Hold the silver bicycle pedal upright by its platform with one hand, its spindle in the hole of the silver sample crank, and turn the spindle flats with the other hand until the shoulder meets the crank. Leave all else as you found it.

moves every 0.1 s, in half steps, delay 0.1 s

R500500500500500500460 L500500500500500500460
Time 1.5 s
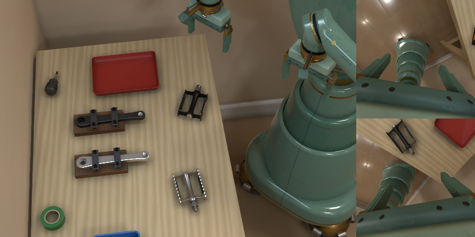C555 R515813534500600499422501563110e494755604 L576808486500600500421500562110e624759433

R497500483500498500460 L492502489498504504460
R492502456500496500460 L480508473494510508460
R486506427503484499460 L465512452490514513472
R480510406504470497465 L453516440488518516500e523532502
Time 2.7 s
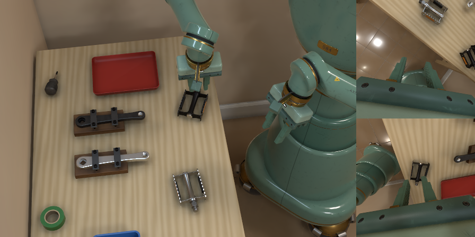C555 R506818493498599511403501477028e497772558 L550817451465592484453498588042e636775435

R488510455507432503500e528520447 L462510453490516517500
R489510457506434505500e527518453 L472506467491512514500
R490510460506436505500e528520460 L478504476494508508500
R489512462505434507500 L483504481497508507500
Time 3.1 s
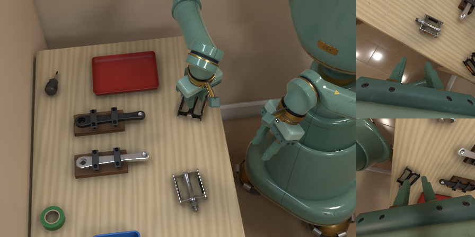C555 R504820485491599514421501439028e501775549 L544818444457588482461500592042e637776435

R491512463505432507500 L489502486497506505500
R490510464505434509500
R491510467505434509500 L500498500
R491512467502434510500
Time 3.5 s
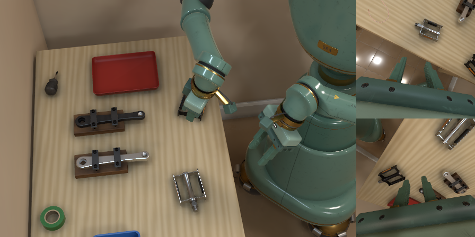C555 R502823476480597510458501409028e507779543 L542819441454587482464500593042e637776435

R491512467500434509500
R490512469500434509500
R492514470500434509500
R494514471498432508500
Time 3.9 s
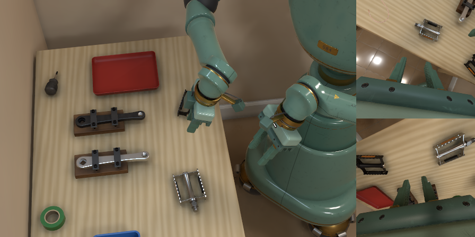C555 R501826469471596498510501401028e510781541 L542819441454587482464500593042e637776435

R493514472497432507500
R491514473497434507500
R491516472495434506500
R491516472493432505500
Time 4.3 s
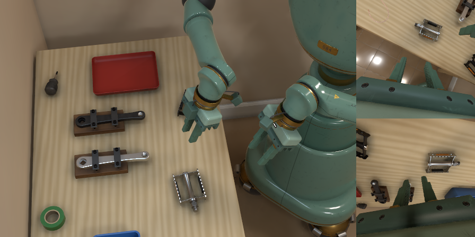C555 R499829462471594481555500416028e508780544 L542819441454587482464500593042e637776435

R494516475493434505500
R493514477493440505500
R494512480494446504500
R495510482495456502500
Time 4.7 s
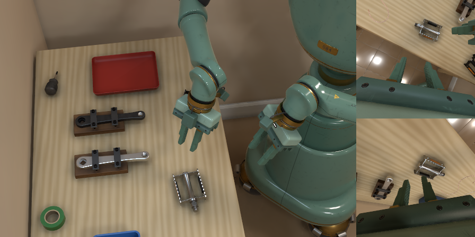C555 R498831457477592467583500444028e506780547 L542819441454587482464500593042e637776435

R497510488495466502500
R498508490495472502500
R499504493497482501500
R499500497498492499500
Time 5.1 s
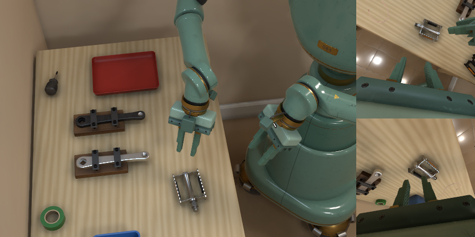C555 R497833454485590460594500465028e505779548 L542819441454587482464500593042e637776435

hold
hold
R500500500
hold
hold
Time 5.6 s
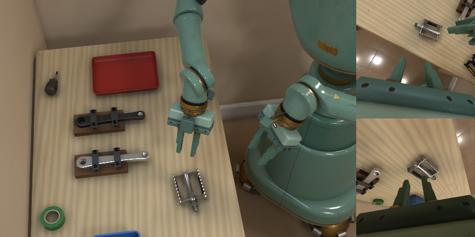C555 R497833454486590459594500467028e504779549 L542819441454587482464500593042e637776435

R502498501
Re502508501
hold
R500498500e497510501 L500498500e499510497
Re494510499 Le498512495
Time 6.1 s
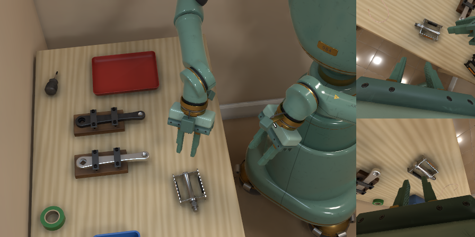C555 R497833454486590459594500467028e505780549 L542819441454587482464500593042e637776435

Re491514500 Le496514494
Re491514500 L500496500e497512492
Re491516500 Le495512491
Re489516499 Le496514489
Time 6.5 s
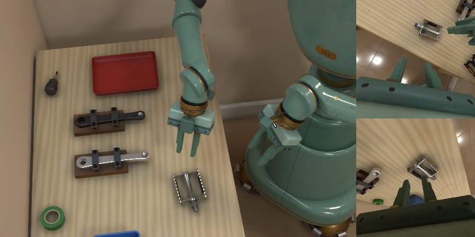C555 R497833454486590459594500467028e503783549 L541819441454587482464500593042e637779434

Re487518498 Le494516488
Re487522498 Le493518488
R500496500e486522498 L500498500e493520488
Re486522498 Le492520485
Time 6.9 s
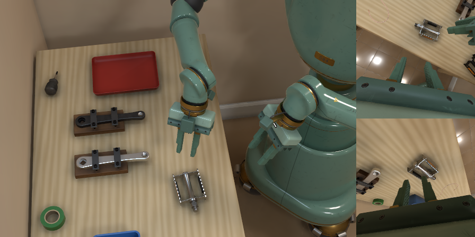C555 R497833454486590459594500467028e501787549 L542819441454587482464500593042e636782432

Re485524495 L500498500e490520484
Re485526495 Le488520483
Re483528494 Le488522483
R498498499e481526493 Le486520482
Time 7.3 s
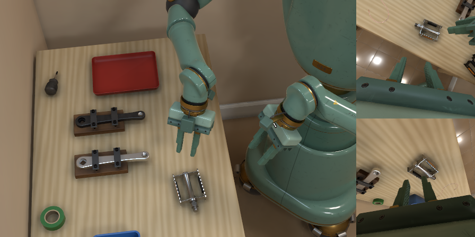C555 R497833454486590459594500467028e497793548 L542819441454587482464500593042e633788428

Re482526491 L500498500e487520481
Re482526491 Le486520482
Re482526491 Le484518482
Re481526489 Le484518482
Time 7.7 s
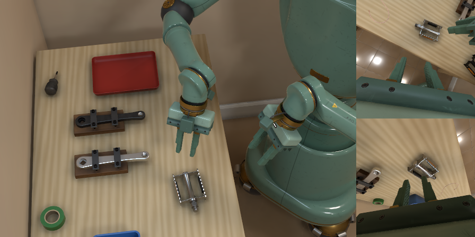C555 R497833454486590459594500467028e494797547 L542819441454587482464500593042e631791425

Re481526489 L500498500e485516480
R500498500e481524489 Le483514481
Re482522487 Le483514481
R500498500e482522487 Le484514482
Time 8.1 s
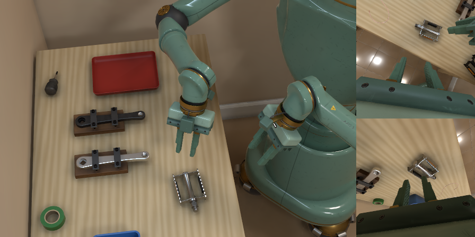C555 R497833454486590459595500467028e490803544 L542818441454587482464500593042e628795420

Re482522487 L500500500499500502500e484512482
Re482520487 Le484510482
Re480520486 Le483508481
Re478520485 Le481508480
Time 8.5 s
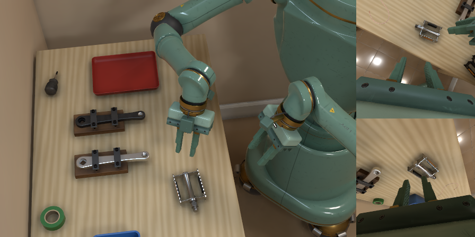C555 R497833454486590459594500467028e485809541 L542818441453586482464500593042e624798415

R501500498500500500500e479518483 Le480508482
Re479518483 L500498500e482506482
R500498500e481516484 Le482504482
Re481516484 Le484504483
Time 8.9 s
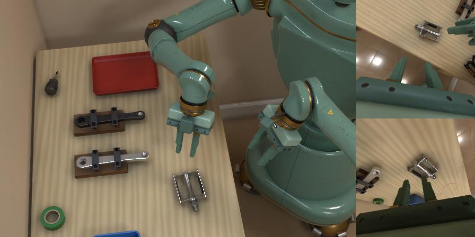C555 R497833454486590459595500467028e480812538 L542818441453586482464500593042e620799411

Re481514484 Le483504485
R500500500e481512484 L500500500e483502485
Re481510484 Le485502486
Re481510484 Le485502486
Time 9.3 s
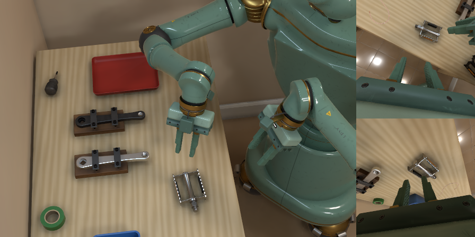C555 R497833454486590459595500467028e476815535 L542819441453586482464500593042e617800408

R500498500e481510484 Le484502488
R500500500500502500500e481510484 L500500500e484504488
Re485508486 Le487502490
Re488508488 Le490502493
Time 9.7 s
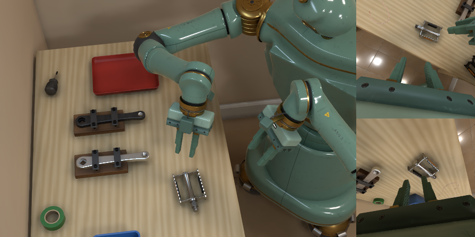C555 R497833454486590459594500467028e473817532 L542819441453586482464500593042e615801406

Re491506491 Le492502494
Re491504491 Le492502494
Re492504494 L500502500e494502495
Re492504494 Le494502495
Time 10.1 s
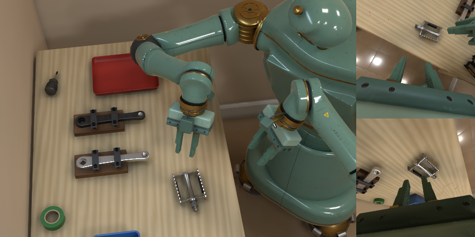C555 R497833454486590459594500467028e471818530 L541819442453586482464500593042e613801404

R500500500
Re495504496 Le496502498
L500500500
Re497504496 Le496504498
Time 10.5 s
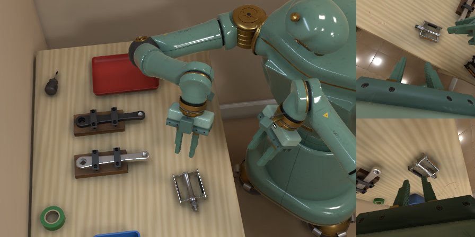C555 R497833454486590459594500467028e470818529 L542819442453586482464500593042e612801404

hold
hold
hold
hold
hold
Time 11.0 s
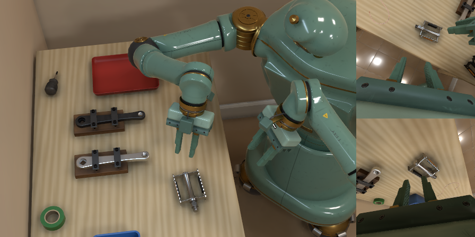C555 R497833454486590459594500467028e469819528 L541819441453586482464500593042e612801403

hold
Re497480512
Re494460522
R499498502e496448527
Re498448528
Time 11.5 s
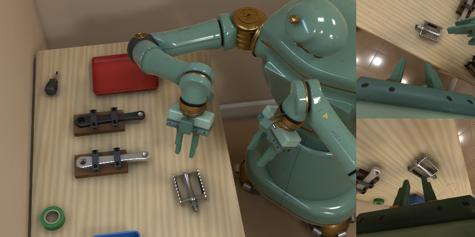C555 R497834454486590459594500467028e469815530 L541819441453586482464500593042e612801403

Re500454522
hold
hold
hold
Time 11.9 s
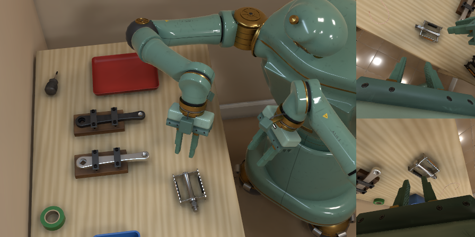C555 R497834454486590459594500467028e469806534 L541819441453586482464500593042e612801403

R497504483499490502500
R494510466497476501500
R495516464496464500500
R496518471493454501500
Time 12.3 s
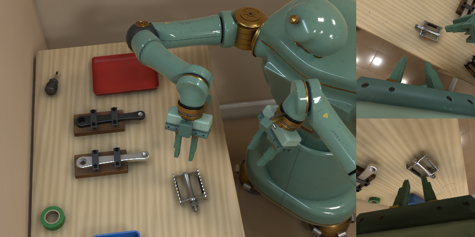C555 R497834450489590458597500475028e469809533 L541819441453586482464500593042e612801403

R495522478493450501500
R496524480494452499500
R500528482496460500500
R501528483496468500500
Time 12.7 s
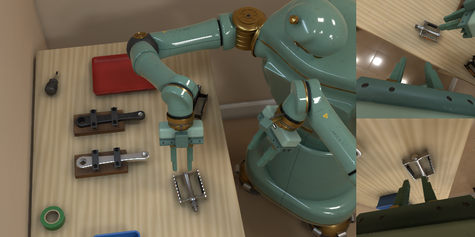C555 R495839445504588452600500508028e468819532 L541819441453586482464500593042e612801403

R501532483496480498500
R503532484498490499500
R505522489
hold
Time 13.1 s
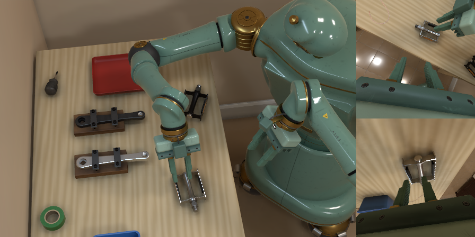C555 R496846441512587452597500524028e469826531 L541819441453586482464500593042e612801403

hold
hold
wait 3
R501496503
hold
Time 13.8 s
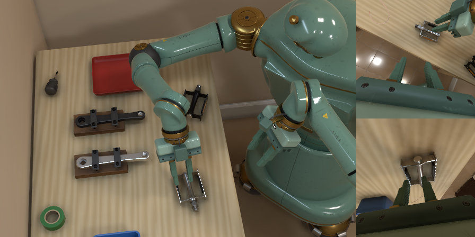C555 R496847440512587452597500525028e469827531 L541819441453586482464500593042e612801403

hold
hold
R517508497500502500500
R530518492500504500500
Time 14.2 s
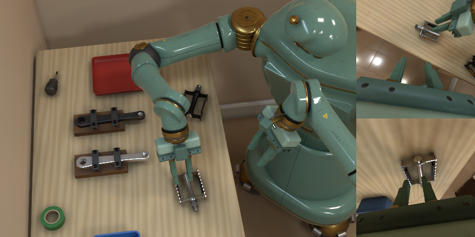C555 R496846441512587451597500524028e469827531 L541819441453586482464500593042e612801403

R527526486
R512528484
R504526487
R502520490
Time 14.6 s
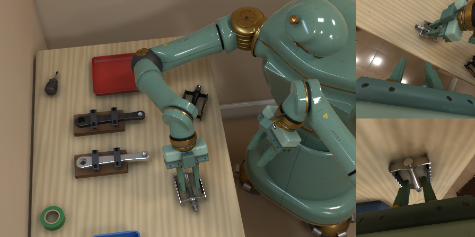C555 R501852438512587452597500523028e470829528 L541819441453586482464500593042e612801403

R503510495
hold
R502500501
hold
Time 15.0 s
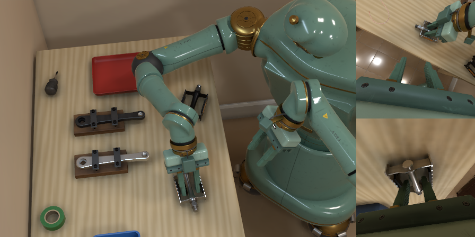C555 R501854436512587452597500523028e471831527 L541819441453586482464500593042e612801403

R502498501500500500473
hold
hold
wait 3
R499470502500502500500
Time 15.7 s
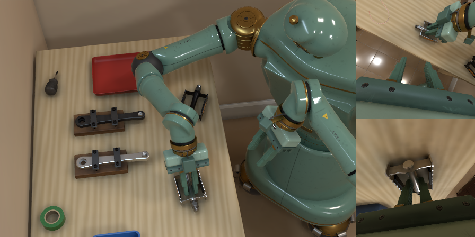C555 R501854436512587452597500523016e471831527 L541819441453586482464500593042e612801403

R496440505498508499500
R489424508497526501500
R484424515499546502500
R482436516499560502500
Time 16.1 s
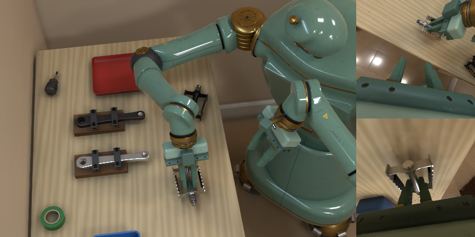C555 R500845437508586450599500515016e470825526 L541819441453586482464500593042e612801403

R482450516500564500500
R484462515500566500500
R484468515499566502500
R484472515499568502500
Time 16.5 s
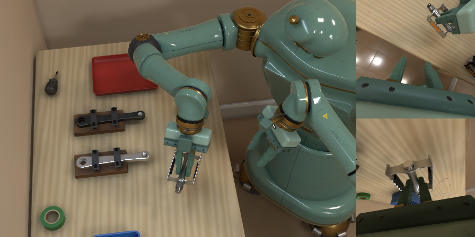C555 R495834441482587454593500464016e471808525 L541819441453586482464500593042e612801403

R484476515497568501500
R484478515498566499500
R484480515500566500500
R486482515501566498500
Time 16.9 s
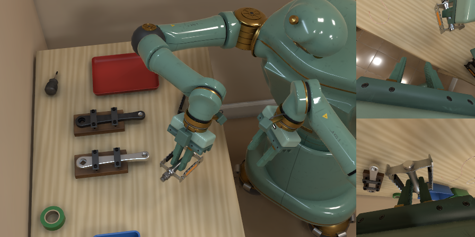C555 R492830443465587465570499428016e474798522 L541819441453586482464500593042e612801403

R486482515502568496500
R486484515502566492500
R484486515503564490500
R484488515502564487500
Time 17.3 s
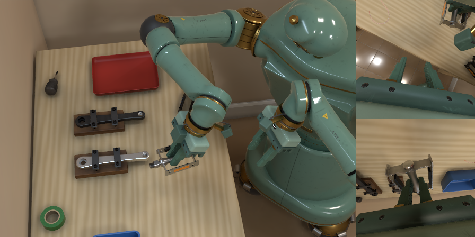C555 R489828446456589487528499404016e482785518 L541819441453586482464500593042e612801403

R484488515500564482500
R486488515496562480500
R486490515492562479500
R486492515491560478500
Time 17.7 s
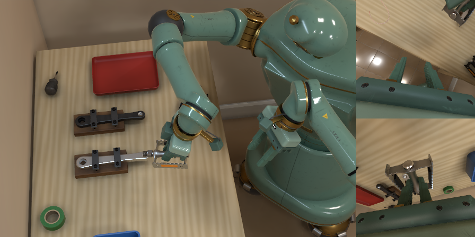C555 R485826449466594506481500402016e487779515 L541819441453586482464500593042e612801403

R484492515487560476500
R484492515483558474500
R486494515481558475500e473514534
R487496514477556478500
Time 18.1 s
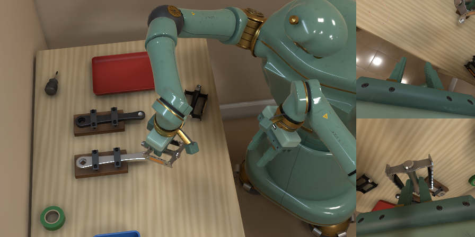C555 R482824452491599507437500422016e484778520 L541819441453586482464500593042e612801403

R487498514473556478500 L497500501
R487496514467554480500 L478504505499508506500
R487496514466554484500e461532577 L452508508500516513500
R486498515463552485500 L426510511501524521500
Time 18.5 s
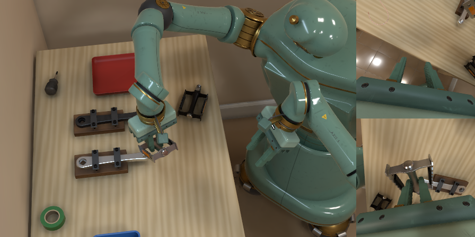C555 R479824454505599491413499450016e479781530 L539819442451586483466500594042e611803403

R484500515460550487500 L409512514502528528500e440610523
R486500515458548491500 L398512522502534532500e435630538
R487500514456548495500 L392512526501538536500
R486500515452546499500 L392510531501540540500
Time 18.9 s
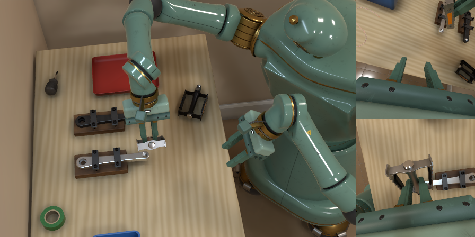C555 R475824457505592461401500486016e472789548 L521822444435576496486494599042e599824408

R486502515450542503500 L398508533503542541500
R486504515450532507500 L410504535502540538500
R487506514454524509500 L426500534501536536500
R490508513460514510500 L444498529501528531500e481548549
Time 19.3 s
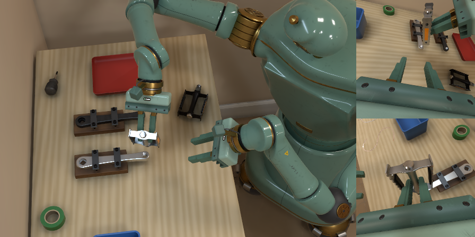C555 R472825459488573432402500517016e470798567 L499824451420557519518493598042e589846421

R493510510467504509500 L458498524501522527500e486538540
R497516507475500506500 L471498519501518521500e491524529
R497518505483500503500 L477498516501516516500e492516521
R500512504492500503500 L488498512499510511500e496510513
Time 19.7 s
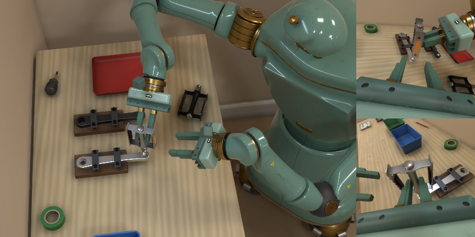C555 R470828461480553418403500524016e472808577 L489824455416542534536498593042e586854429

hold
L502496501
hold
L499500502
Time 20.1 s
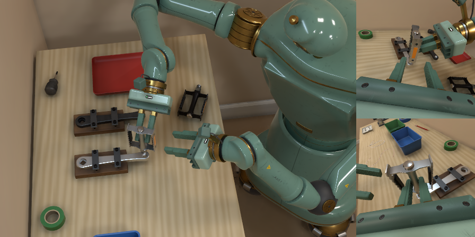C555 R469830462479550416403500524016e472809579 L488824457415538538541500591042e585855431

R501506503497500501500 L490504506
R505514504 L479510512
R502514505497500501500 L471512515500502500500
R503508504 L471514515
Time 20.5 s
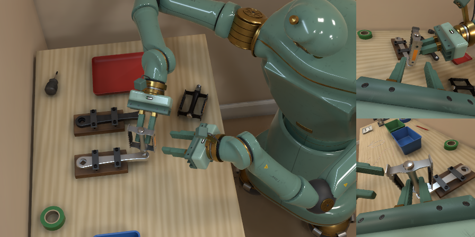C555 R470832462479549416403500524016e472811580 L484826458416538538541500591042e583854433

R504504502 L473510514
R502504501 L479510512
L481508511
R502502501 L483506507e494494504
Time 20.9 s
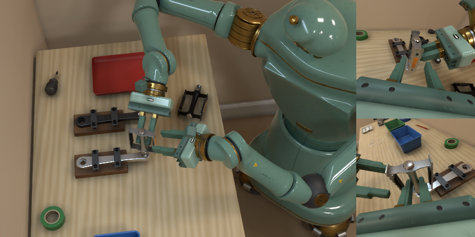C555 R470834462479549415403500524016e472811580 L479828460416538538541500591042e581854436

L491502505e498494499
hold
L502500501
hold
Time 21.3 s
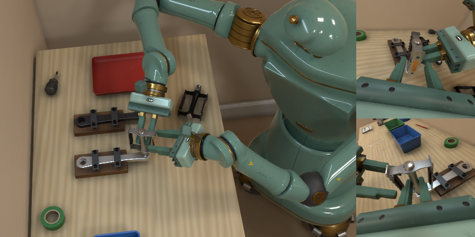C555 R469834462479549415403500524016e472811580 L477829461416538538541500591042e580853436

L500498500500500500497
L496498503e500496496
L494500504e501494494
L496500503502500501497e501496494
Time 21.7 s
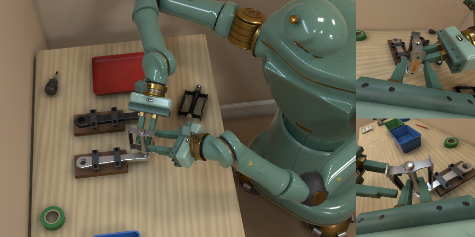C555 R469834462479549415403500524016e472811580 L476829462416538538541500591039e580852435

hold
L502498501500500500497
hold
L502498501500500500497
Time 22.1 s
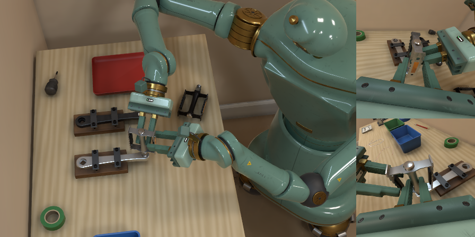C555 R469834462479549415403500524016e472811580 L476829462416538538541499591033e580852435

hold
L502498501500500500497
hold
L502498501499500502497
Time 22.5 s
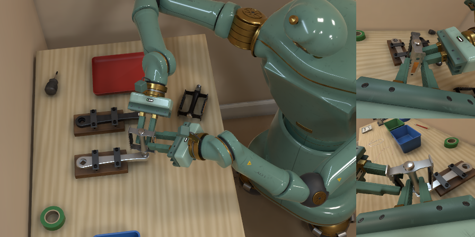C555 R469834462479549415403500524016e472811580 L476829462416538538541499591027e580852435

hold
L502498501500500500497
R503500499500500500512
hold
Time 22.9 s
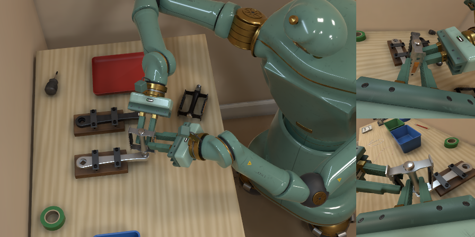C555 R469834462479549415403500524016e472811580 L476829462415537538541500591023e580852435

hold
hold
hold
R509496513502498501500
